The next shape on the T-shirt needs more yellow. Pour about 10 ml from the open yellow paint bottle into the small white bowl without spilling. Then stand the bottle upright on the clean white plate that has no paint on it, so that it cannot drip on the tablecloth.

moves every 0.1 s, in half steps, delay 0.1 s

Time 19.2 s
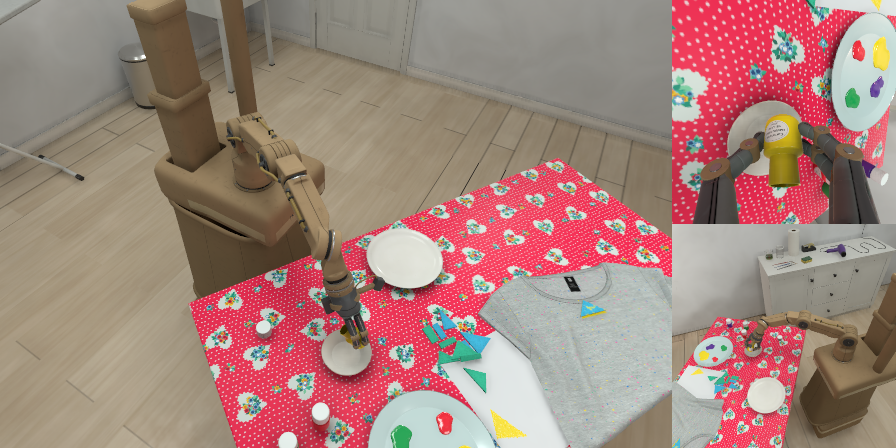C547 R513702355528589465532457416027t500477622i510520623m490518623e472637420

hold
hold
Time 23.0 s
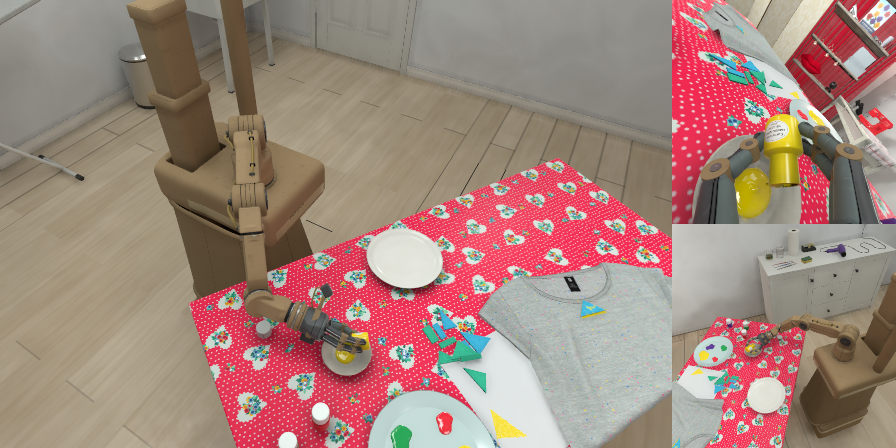C547 R514703353593521470491434425027t500477622i510520623m490518623e455659412

hold
hold
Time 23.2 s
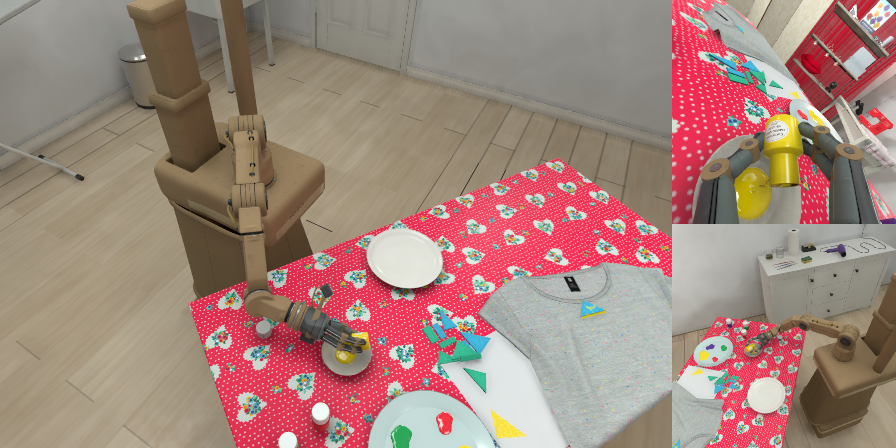C547 R514703353593521470491434425027t500477622i510520623m490518623e455659412

hold
hold
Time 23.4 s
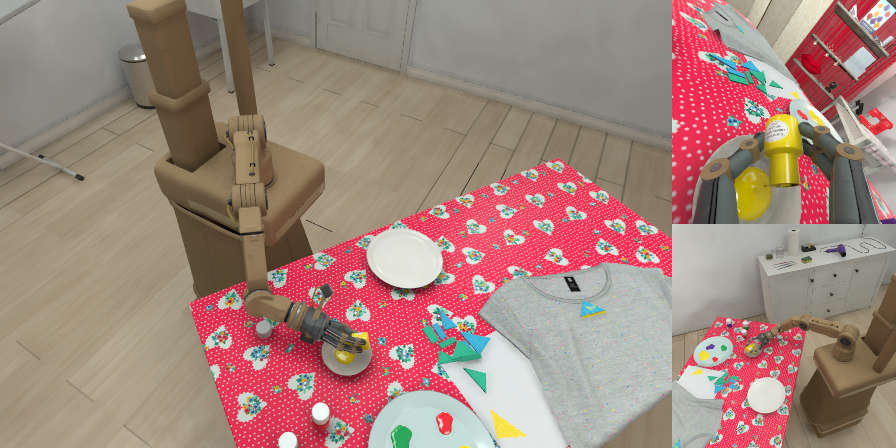C547 R514703353593521470491434425027t500477622i510520623m490518623e455659412

hold
hold
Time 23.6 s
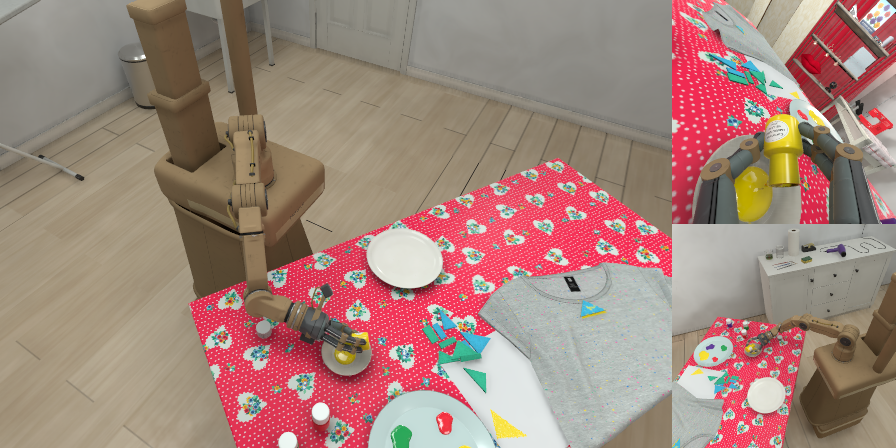C547 R514703353593521470491434425027t500477622i510520623m490518623e455659412

R502500499498500508500
R504498499497498518500
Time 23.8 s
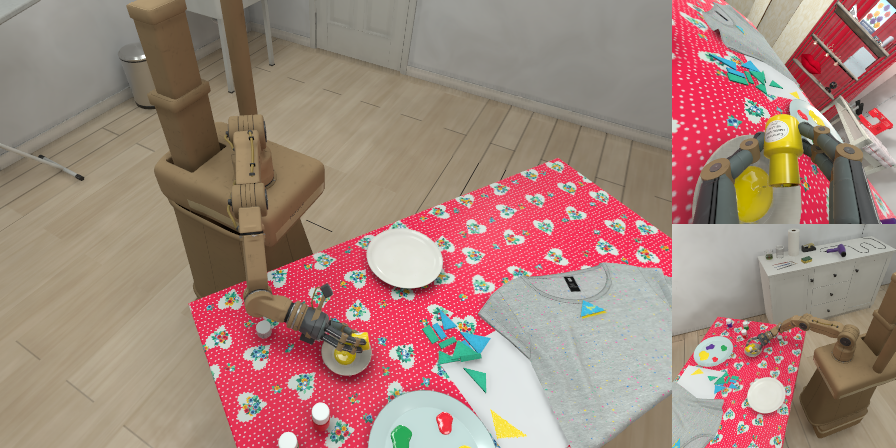C547 R514703353593522470492434425027t500477622i510520623m490518623e455659412

R506496502496496528500
R505496504494494534500
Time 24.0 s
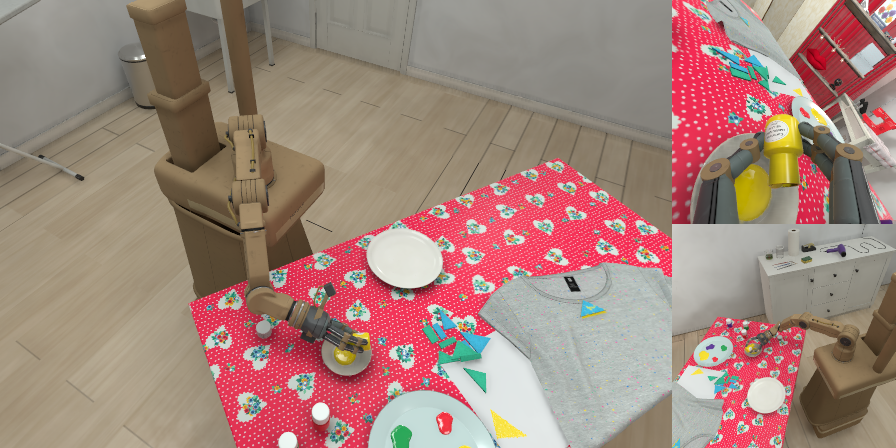C547 R514703353591530471498433426027t500477622i510520623m490518623e455656412

R503496503492492535500
R505496504490490535500
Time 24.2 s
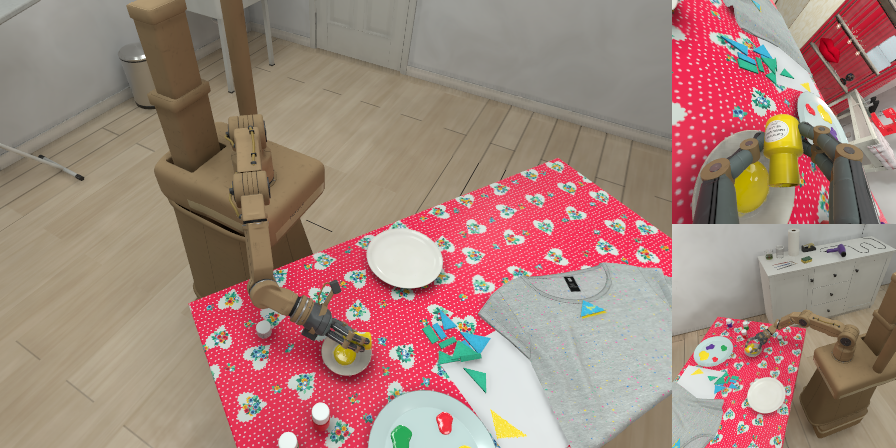C547 R515703354587541473510431428027t500477622i510520623m490518623e457650412

R503494503490488535500
R503494503488488534500
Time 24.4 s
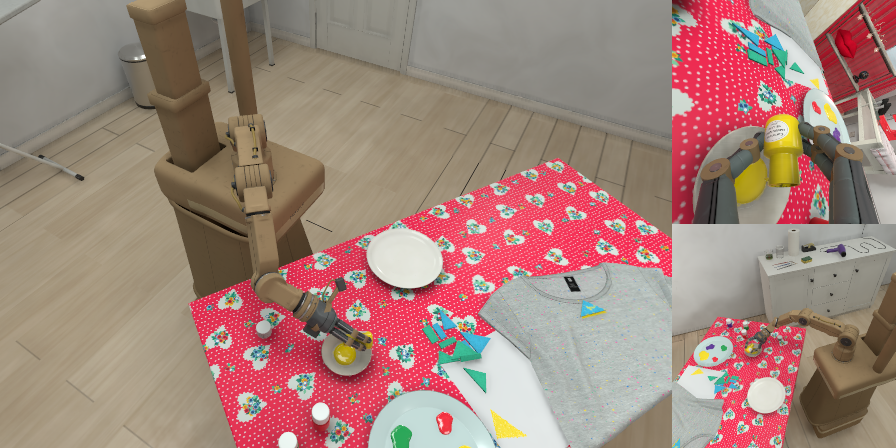C547 R515703354582551474522431431027t500477622i510520623m490518623e458647413

R503494503486488534500
R501494504487486532500
